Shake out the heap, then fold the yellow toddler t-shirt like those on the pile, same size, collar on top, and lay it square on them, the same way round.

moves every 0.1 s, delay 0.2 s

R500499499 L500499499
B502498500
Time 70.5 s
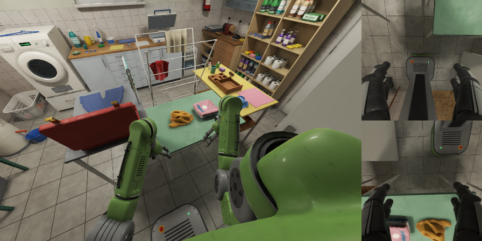C550 R551650344500600500408500460126t518426647i518574647m482574647r482426647e541616272 L466651311500600500591500541126t518574647i518426647m482426647r482574647e452614240 E476549

B506493500
B511486500
B516478500
L502501503 B522471500
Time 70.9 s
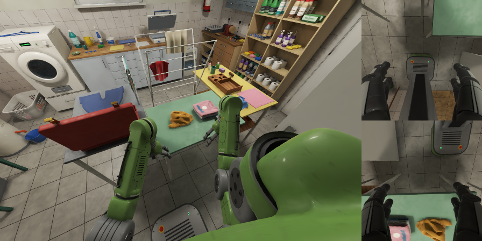C550 R552650344500600500408500460126t518426647i518574647m482574647r482426647e542616274 L466650312500600500591500541126t518574647i518426647m482426647r482574647e453614242 E476549

B527465500
B532460500
B535456500
B538452500
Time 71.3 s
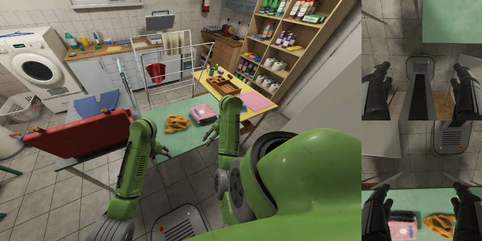C550 R552650344500600500408500460126t518426647i518574647m482574647r482426647e540616271 L466650312500600500591500541126t518574647i518426647m482426647r482574647e451614238 E476549

B540449500
R500500499 B542447500
B542445500
B543444501
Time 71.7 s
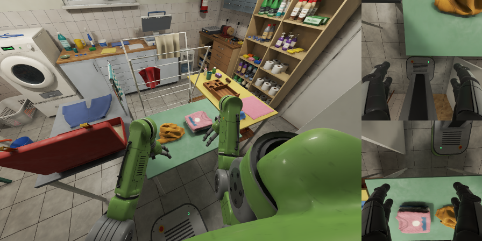C550 R551650344500600500408500460126t518426647i518574647m482574647r482426647e541616273 L466651311500600500591500541126t518574647i518426647m482426647r482574647e452613240 E476549

B543445501
B541448500
B539451500
B536454500
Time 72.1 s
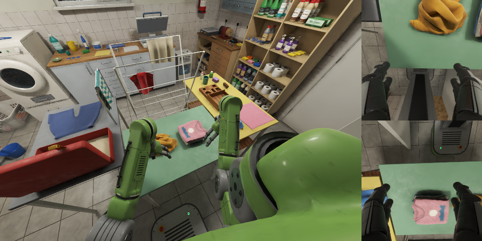C550 R551651344500600500408500460126t518426647i518574647m482574647r482426647e538616269 L465651311500600500591500541126t518574647i518426647m482426647r482574647e450613236 E476549

B532458500
B528464500
B524469500
B519475500
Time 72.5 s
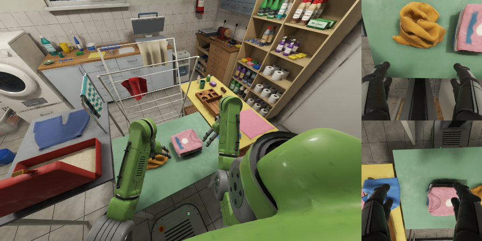C550 R551651343500600500408500460126t518426647i518574647m482574647r482426647e539615269 L465651310500600499591500541126t518574647i518426647m482426647r482574647e451613236 E476549

B514482500
B508490500
hold
hold
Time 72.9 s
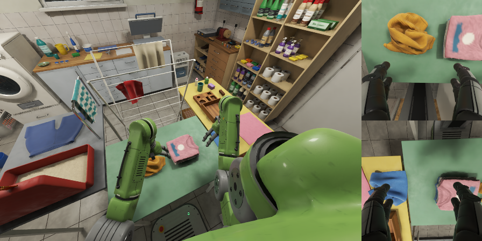C550 R551651343500600500408500460126t518426647i518574647m482574647r482426647e539615270 L465651310500600499591500541126t518574647i518426647m482426647r482574647e451613237 E476549

hold
hold
hold
hold
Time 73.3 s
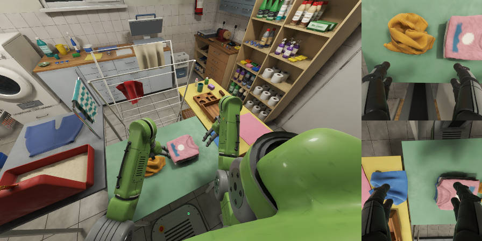C550 R551650344500600500408500460126t518426647i518574647m482574647r482426647e541616273 L466650311500600500591500541126t518574647i518426647m482426647r482574647e453613240 E476549

hold
hold
hold
hold
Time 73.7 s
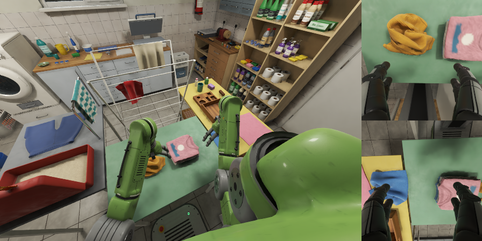C550 R551651343500600500408500460126t518426647i518574647m482574647r482426647e540616272 L465651311500600499591500541126t518574647i518426647m482426647r482574647e452613239 E476549

E504502
E524513
E552528
E577542
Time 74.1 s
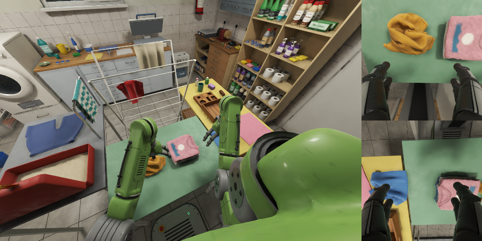C550 R552650343500600500408500461126t518426647i518574647m482574647r482426647e541615272 L466650312500600500592500540126t518574647i518426647m482426647r482574647e452613241 E477549

E585546
E570538
hold
hold
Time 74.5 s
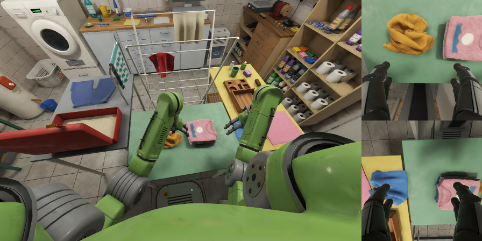C561 R588647321500600500400500493126t518426647i518574647m482574647r482426647e553612258 L496647320500600500600500507126t518574647i518426647m482426647r482574647e459610257 E496560

hold
hold
hold
hold
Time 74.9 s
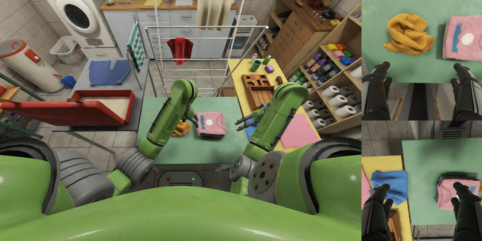C563 R593646316500600500400500500126t518426647i518574647m482574647r482426647e555611255 L502646321500600500600500501126t518574647i518426647m482426647r482574647e461609261 E500562

hold
R479499504500494500500t500505500i500495500m500495500r500505500 L489500500500493500500t500495500i500505500m500505500r500495500
R459500509500488500500t500508500i500493500m500493500r500507500 L479500502500487500500t500492500i500508500m500508500r500492500
R461499508500489500500t500508500i500494500m500494500r500506500 L475501502500485500500t500492501i500506501m500506501r500494501
R480499504500494500500t500506502i500490503m500490503r500510503 L476501502500485500500t500493502i500511503m500511503r500489503
Rt500498500i500499500m500499500r500501500 L486501500500491500500t500501500i500501500m500501500r500499500
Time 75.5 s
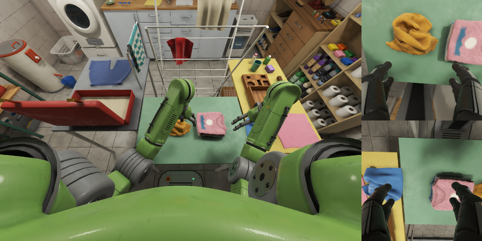C563 R585646318500600500400500491122t518431647i518569647m482569647r482431647e552611254 L497646321500600500599500510122t518569647i518431647m482431647r482569647e459609260 E500562

Rt500500499i500498499m500498499r500502499 L496500499500497500500t500500499i500502499m500502499r500498499
Rt500501499 Lt500500498
Rt500503499i500501499m500501499r500499499 Lt500497499i500499499m500499499r500501499
Rt500512502i500484502m500484502r500516502 Lt500489502i500516502m500516502r500484502
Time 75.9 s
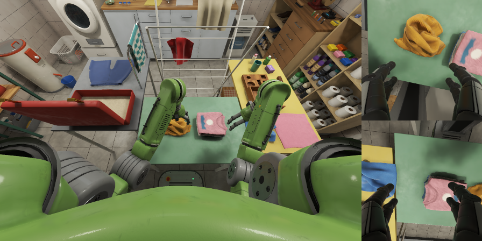C563 R580646319500600500401500486113t518435647i518563647m482563647r482437647e552611253 L492647322501600500597500524112t518565647i518437647m482437647r482563647e457610258 E500562

Rt500501500i500499500m500499500r500501500 Lt500499500i500501499m500501499r500499499
R498498498t500505501i500491501m500491501r500509501 Lt500495501i500507501m500507501r500493501
Rt500495499i500507499m500507499r500493499 L499499499t500504499i500493499m500493499r500507499
Ri500506499m500506499r500494499 L499499498i500495499m500495499r500505499
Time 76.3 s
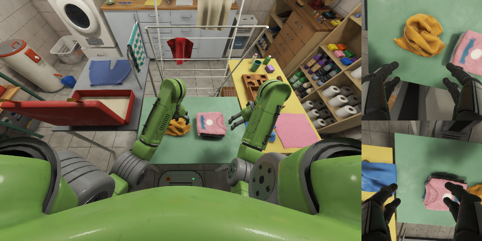C563 R580646319500600500401500486097t518442648i518555648m482555648r482445648e552611253 L492647322500600499597500524097t518558648i518445648m482445648r482555648e457610258 E500562

Lt500504499
hold
hold
R491503505500495500500t500506500i500496500m500496500r500504500 L492501501500494500500t500495500i500505500m500505500r500495500
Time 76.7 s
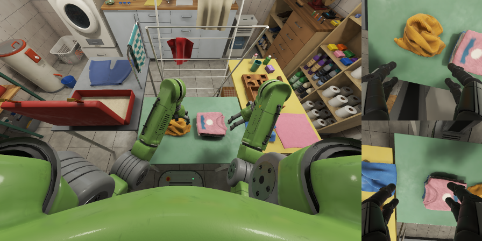C563 R580646319500600500401500486108t518438647i518562647m482562647r482438647e552611253 L491646322500600500597500524107t518562647i518439647m482439647r482561647e457610258 E500562

R483507511501490500500t500507500i500493500m500493500r500507500 L485503502500489500500t500493500i500505500m500505500r500495500
R479509513501488500500i500491500m500491500r500509500 L482505502500487500500i500505500m500505500r500495500
R477509512500487500500t500504500i500495500m500495500r500505500 L483505501501486500500t500495500i500505500m500505500r500495500
R476508511500487500500t500507500i500496500m500496500r500504500 L484505501501486501500t500493500i500505500m500505500r500495500
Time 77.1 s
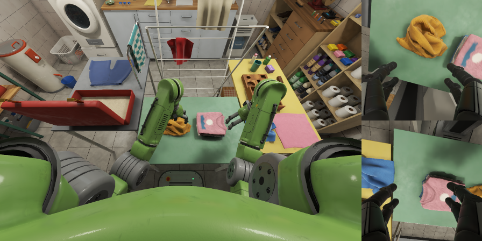C563 R577648322500600500402500479101t518442647i518559647m482559647r482441647e552612254 L488647322500600499595500532100t518558647i518441647m482441647r482559647e456611258 E500562

R474507510501488500500t500507500i500494500m500494500r500506500 L485505501500487501500t500492500i500507500m500507500r500493500
R471507510501488500500t500507500i500490500m500490500r500510500 L485506501500487500500t500493500
R468507510501488500500t500507500i500494500m500494500r500506500 L486507501500487500500t500494500i500507500m500507500r500493500
R463506510500487501500t500507500i500496500m500496500r500504500e495502505 L486508501500486500500t500495500
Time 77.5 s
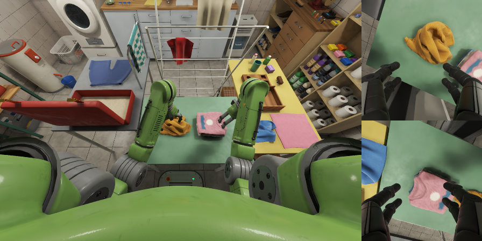C563 R566652327500600500408500461086t518450647i518552647m482552647r482448647e551615256 L482650323500600500586500551086t518550647i518447647m482447647r482553647e454614256 E500562

R460506510500487501500t500506500i500494500m500494500r500506500e494497505 L487507502500486500500t500495500i500507500m500507500r500493500
R458505509501487501500t500505500i500490500m500490500r500510500e493497506 L488507502500487501500t500494500e497503497
R458505509501487500500t500507500i500494500m500494500r500506500e492500507 L488508501500487501500t500494500i500507500m500507500r500493500e497500496
R459505507501487500500t500504500i500495500m500495500r500505500e492501509 L489509500500487500500i500510500m500510500r500490500e497501496
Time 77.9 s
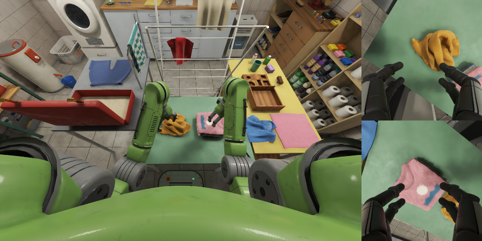C563 R551655332500600499417500444070t518458647i518544647m482544647r482456647e548616259 L476653324500600500574500567072t518543647i518455647m482455647r482545647e453617255 E500562

R461506506500487501500t500506500i500493500m500493500r500507500 L490508501501487500500t500495500i500505500m500505500r500495500e498502497
R466506506500488501500t500505500i500495500m500494500r500506500 L490508501501489500500t500495500i500505500m500505500r500495500e498502498
R471507505501488501500t500505500i500495500m500495500r500505500e496502506 L491509501500492500500t500495500i500505500m500505500r500495500e498504498
R475508503501490501500t500505500i500494500m500494500r500506500e497499501 L491510501500493500500e499506499
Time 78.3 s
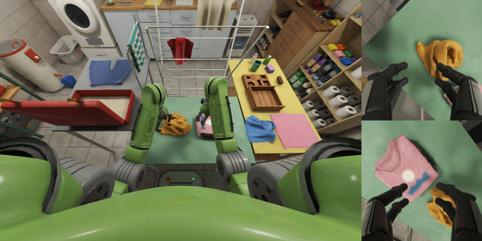C563 R533657335501600500430500429056t518464647i518536647m482536647r482464647e545616263 L471657325500600500559500581057t518536647i518464647m482464647r482536647e452617254 E500562

R479509502500492501500t500504499i500494499m500494499r500506499 L492510501501493500500t500495499i500507499m500507499r500493499
R481510502500493501500t500511497i500484496m500484496r500516496 L492511501501493500500t500498500i500502500m500502500r500498500
R483511502501494500500t500501500i500499500m500499500r500501500 L493512501500493500500t500497499i500505499m500505499r500495499
R485512501501494500500 L493513501500493500500t500493499i500511498m500511498r500489498
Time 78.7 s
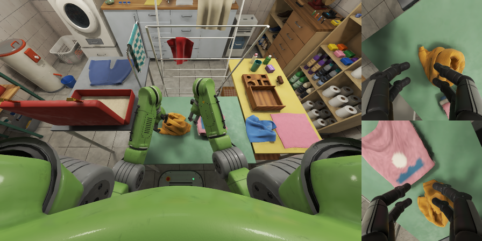C563 R521661338500600500443500418040t518472646i518528646m482528646r482472646e541616266 L467661326500600500548500588044t518530646i518470646m482470646r482530646e451620253 E500562

R487513501500494501500 L493514501500494500500t500499500i500502500m500502500r500498500
R489514500500494501500 L494514501500494500500t500495499i500506499m500506499r500494499
R491513499501494500500 L495512500500494500500t500503501i500496501m500496501r500504501
R495508499501496500500 L497507500501496501500i500496501m500496501r500504501
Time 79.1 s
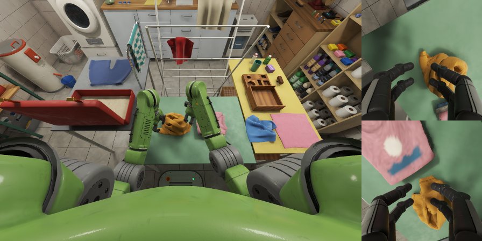C563 R514667339500600500451500413039t518472647i518527647m482527647r482473647e540619267 L464667327500600500539500592034t518526646i518476645m482476645r482524645e451624253 E500562

L499502499501498501500t500503501
hold
L501499499
hold
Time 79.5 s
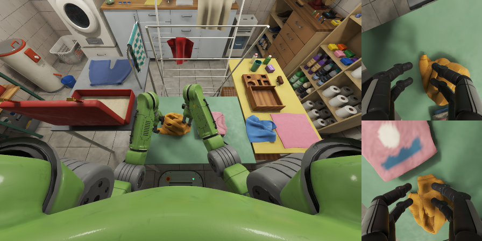C563 R513670339500600500455500411040t518472647i518528647m482528647r482472647e539620267 L463670327499600500534500594039t518528646i518473646m482473646r482527646e451625253 E500562

hold
R501499500
R502499500 L501499499
hold
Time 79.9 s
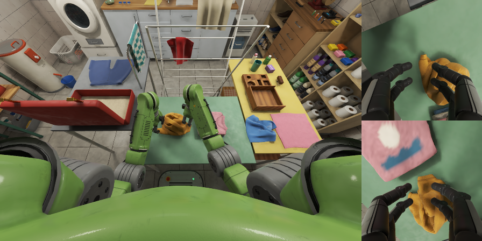C563 R513670339500600500455500411040t518472647i518528647m482528647r482472647e539620267 L463670327499600500534500594039t518528646i518472646m482472646r482528646e451625253 E500562

L501500499
hold
R500500499
R500507499 L500506499
R501518500 L501518500
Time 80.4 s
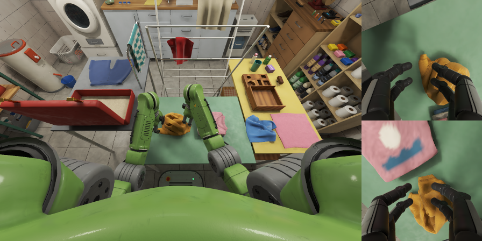C563 R513670339500600500455500411040t518472647i518528647m482528647r482472647e539620267 L463670327499600500534500594039t518528646i518472646m482472646r482528646e451625253 E500562

R501525500 L501525500
R501526500 L501525500
R501523501 L501523499
R501520500 L501520499
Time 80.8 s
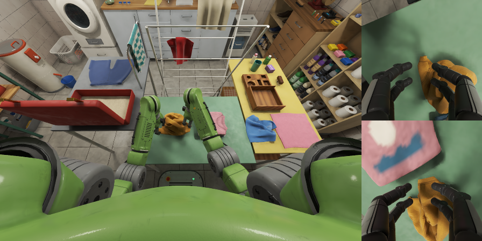C563 R513678339500600500455500411040t518472647i518528647m482528647r482472647e539623267 L463678327499600500534500594039t518528646i518472646m482472646r482528646e451628253 E500562

R501517499 L500517499
R500514499 L500514499
R500512499 L500512499
R500509499 L500509499
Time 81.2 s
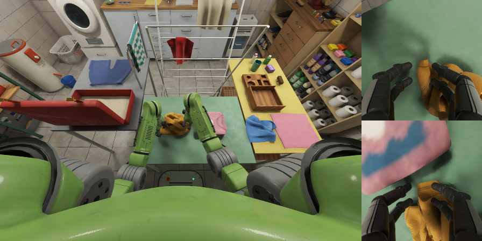C563 R514687339500600500455500411040t518472647i518528647m482528647r482472647e540626267 L463687328499600500534500594039t518528646i518472646m482472646r482528646e451631252 E500562

R501507499 L500507499
R501505500 L501505499
R501504499e500505500 L500504499e500500500
hold
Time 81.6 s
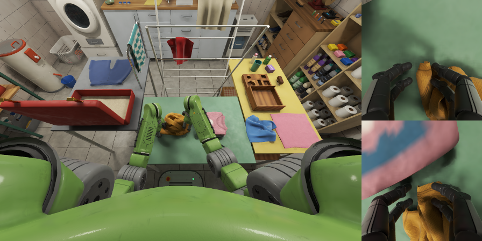C563 R513691340500600500455500411040t518472647i518528647m482528647r482472647e540627267 L463690328500600501534500594039t518528646i518472646m482472646r482527646e451633251 E500562

hold
hold
R501502499t500502499i500498499m500499500r500502499 Lt500499500i500502500m500502500r500500501
R500501499t500506499i500491498m500492499r500509498 L500502498t500494499i500509498m500509498r500493499
Rt500504500i500496500m500496500r500504500 L500501498t500496500i500504500m500504500r500497501
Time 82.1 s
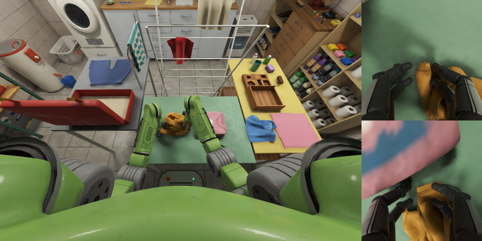C563 R513691340499600500455500411040t518472647i518528647m482528646r482472647e540628267 L463690328500600501534499594039t518528646i518472646m482472646r482527645e451632252 E500562

R501501499t500500501i500500501m500499501r500500501 Lt500492498i500510497m500510497r500490498
Rt500507498i500491498m500490498r500509498 Lt500500501i500499501m500499501r500501501
Rt500501500i500500501m500500501r500499500 Lr500502502
Rt500499500i500501500m500500501 Lt500503501
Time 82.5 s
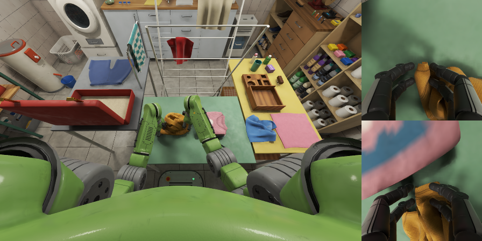C563 R513690340500600500455500411031t518476646i518523646m482524646r482477646e540628267 L463690328500600501534499594027t518522646i518479645m482479645r482522645e451632252 E500562

Rt500498501i500502501m500502501r500498501 Lt500499500i500501500m500501500r500501501
Rt500504499i500493498m500495499r500507498 Lt500494498i500507498m500507498r500496499
Rt500510498i500485496m500488497r500515496 Lt500498500i500502500m500502500r500500501
Rt500512496i500483494m500484495r500518494 Lt500495499i500507499m500507499r500494499
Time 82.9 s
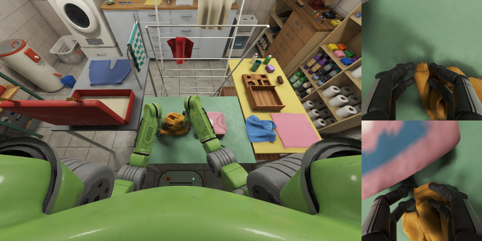C563 R513690340500600500455500411029t518477646i518522646m482521645r482477646e540628267 L463690328500600501534499594030t518523647i518477646m482477646r482521646e451632252 E500562

Rt500513495i500482493m500482493r500518493 Lt500502501i500498501m500498501r500502501
Rt500507498i500491497m500490497r500510497 Lt500496499i500506499m500506499r500495499
R500499499t500504500i500496500m500493499r500506499 Lt500500501i500500501m500500501r500501502
Rt500503500i500497500m500495499r500505499 Lt500498499i500503499m500503499r500499500
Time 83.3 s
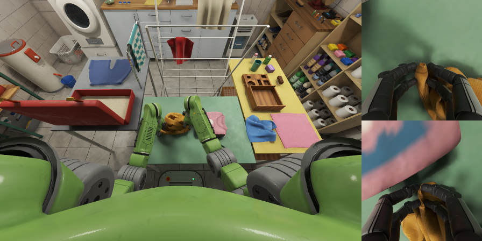C563 R514691340500600500455500411001t518489643i518506641m482510642r482492642e540628267 L463690328500600501534499594019t518519646i518483646m482483646r482518645e451632251 E500562

Rt500501501i500499501m500497500r500503500 Lt500491497i500512496m500512496r500489497
Ri500501501m500499500r500501500 Lt500486495i500519492m500519492r500482493
Rr500501500 Lt500482492i500525487m500525487r500475488
Rt500500501i500501501m500499501r500501501 Lt500486494i500520490m500521490r500478490
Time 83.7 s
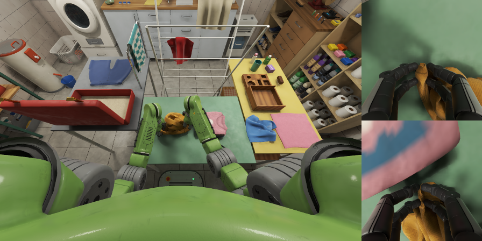C563 R514691340500600500455500411001t518489645i518506643m482510644r482492644e540628267 L463691328500600501534499594006t518512644i518490643m482490644r482512644e451632251 E500562

Rt500503499i500496499m500495499r500505499 Lt500485493i500521489m500522489r500477489
Rt500506498i500491497m500490497r500510497
Rt500512495i500484493m500483492r500518492 Lt500481491i500525486m500526485r500473485
Rt500513494i500483492m500481491r500519491 Lt500481490i500526485m500527484r500472484
Rt500520489i500474484m500472484r500528483 Lt500481490i500527484r500471484
Rt500522488i500471482m500469482r500530481 Lt500480489m500528483
Rt500522487i500471481m500469481
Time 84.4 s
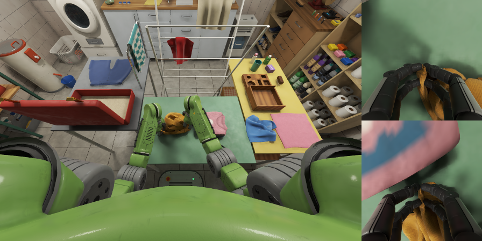C563 R514691340500600500455500411000t518491645i518505644m482509644r482493645e540628267 L463691328500600500534500594000t518509644i518493643m482493643r482510644e451632251 E500562

Rm500469481r500531481 Lr500471483
Rt500522487
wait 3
R500491499501499500500 L500491499501499500500
R499482499503497500500 L499482499502498500500
R499476499503496500500 L499476500503497500500
R499475498503496500500 L499474500504497500500
R499474498503496500500 L498473501503497500500
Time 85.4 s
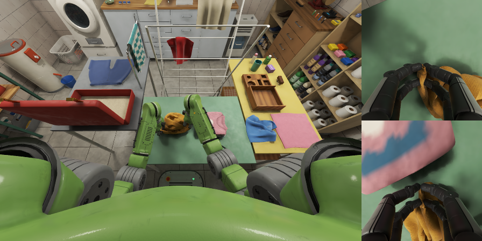C563 R513686339500600503457503410000t519491645i518505644m482509644r482493645e540627265 L463686327500600502532498595000t518509644i518493643m482493643r482510644e451631250 E500562

R499473499503496499500 L497473501503497500500
R498471499506495499500 L497471502506496499500
R497468499509495498500 L496469502509496499500
R497465499511495498500 L495465503511496499500
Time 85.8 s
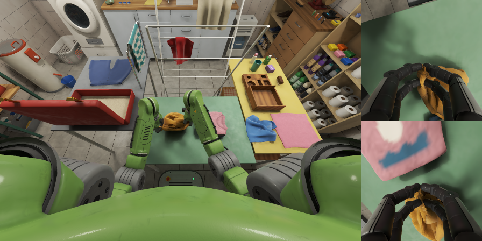C563 R513674340500600509463508407000t519491645i518505644m482509644r482493645e540625264 L462674328500600508527492596000t518509644i518493643m482493643r482510644e450629249 E500562

R497463500511495498500 L494463503511496499500
R497462500511494498500 L493462504511496499500
R497461501511494498500 L492461506511496498500
R496460501511494498500 L492460507511496498500
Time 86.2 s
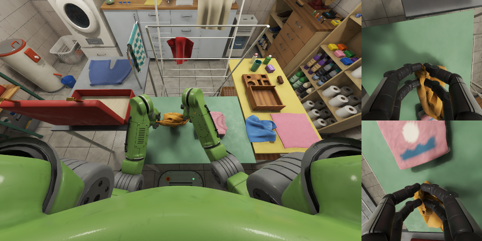C563 R511659340502597525471524407000t519491645i518505644m482509644r482493645e541623259 L460659331501597524521476595000t518509644i518494643m482493643r482510644e450627245 E500562

R496460501510495498500r500531480 L493459507511496499500
R496460501510495498500 L493459506511496499500
R497460501511495498500 L493460506511496499500
R497461500511494498500 L494461506511496499500
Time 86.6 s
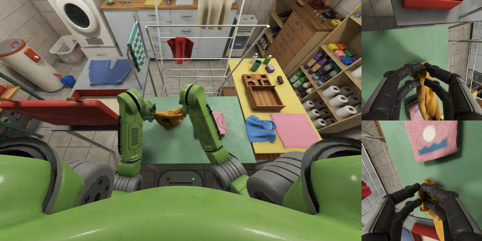C563 R510641341501592540480540410000t519491645i518505644m482509644r482493645e541620256 L456641334501591541515460590000t518509644i518494643m482493643r482510644e449625244 E500562

R498462500511495498500 L495462505511496499500
R498463500511496498500 L495463504511497499500
R498464501511497498500 L496464504511498499500
R498465501511498498500 L497465504512499498500
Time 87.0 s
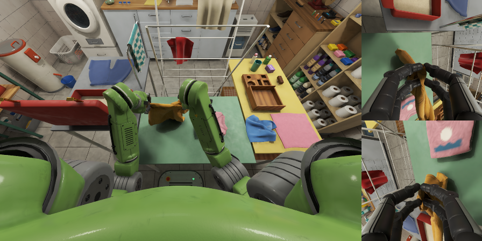C563 R509624342500584555488554417000t519491645i518505644m482509644r482493645e541617255 L454624338500583555509445583000t518509644i518494643m482493643r482510644e450624246 E500562

R498465500512498498500 L497465504512499498500i500527484
R497466499512498498500 L496465504511498499500r500470482
R498466500511499498500 L497465504511498499500
R498466500511499498500 L497466504512499499500
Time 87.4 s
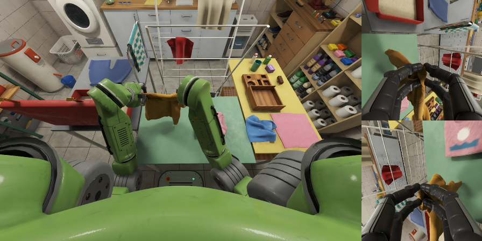C563 R508609343500573568492568427000t519491645i518505644m482509644r482493645e541615254 L452609340501573568506432573000t518509644i518494643m482494643r482510644e450623249 E500562

R499466500511498498500 L497467504511499499500
R499466500512498498500 L498467504511499498500
R499467500512498498500 L499467503512499498500
R498468500511498498500 L499467503512498499500
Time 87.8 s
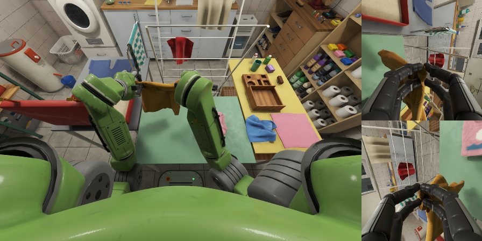C563 R507592344501559581497581441000t519491645i518505644m482508644r482493645e538613255 L451592343501559581503419559000t518510644i518494643m482494643r482510644e450622255 E500562

R499470500511498498500 L499470503511498499500
R500482499 L500481501507499499500
R500493499
R500498499501500500500 L500498499
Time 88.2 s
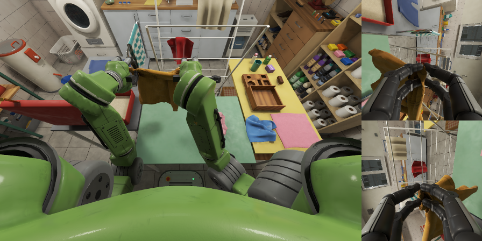C563 R506580345500548588500588452000t519491645i518505644m482508644r482493645e537612256 L450580345500547588500412547000t518510645i518494643m482494643r482511645e450621258 E500562

hold
hold
hold
hold
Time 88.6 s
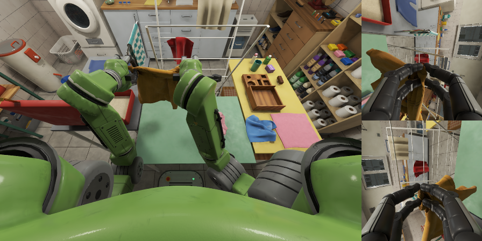C563 R506580345500547588500588453000t519491645i518505644m482508644r482493645e537612256 L450580345500547588500412547000t518510645i518494643m482494643r482511645e450621259 E500562

hold
L500500498
hold
hold
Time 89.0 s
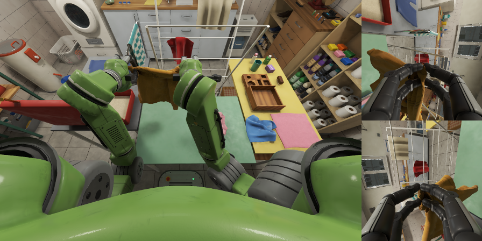C563 R506580345500547588500588453000t519491645i518505644m482508644r482493645e537612256 L450580345500547588500412547000t518510645i518494643m482494643r482511645e450621259 E500562

hold
hold
hold
hold
hold
